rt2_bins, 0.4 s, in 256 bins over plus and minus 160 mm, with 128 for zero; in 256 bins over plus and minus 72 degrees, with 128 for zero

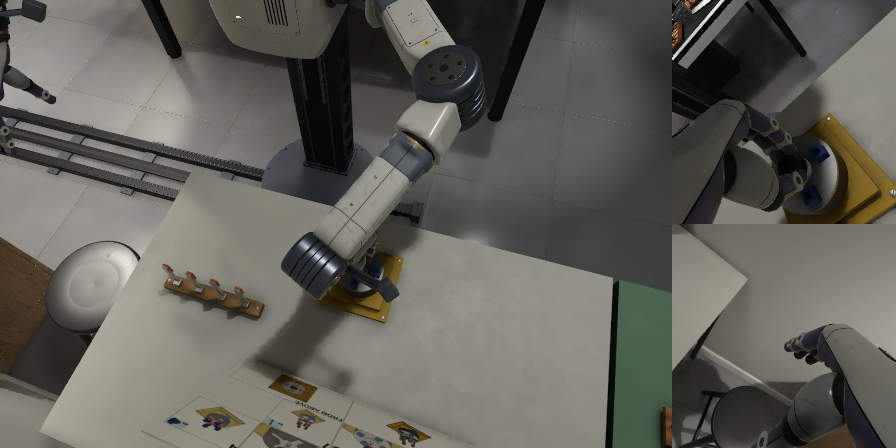R 541 -253 290, 0 0 -100, 100 0 0, 96, tips 15 -12 123, 21 106 124, 4 106 125, -13 107 122, -28 104 102. L 539 336 88, -1 0 -100, 99 -13 -1, 15, tips 22 -32 124, 23 -62 126, 5 -61 125, -10 -43 56, -22 -42 51. Camera 850 448 834, -44 -21 -87, -32 94 -7

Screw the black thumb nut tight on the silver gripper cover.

0 128 128 128 128 128 128 0 128 128 128 128 128 128 128 128 128 128 128 128 128 128 128 128 128 128 128 128 128 208 139 153 139 130 111 134 128 115 133 128 128 128 128 128 128
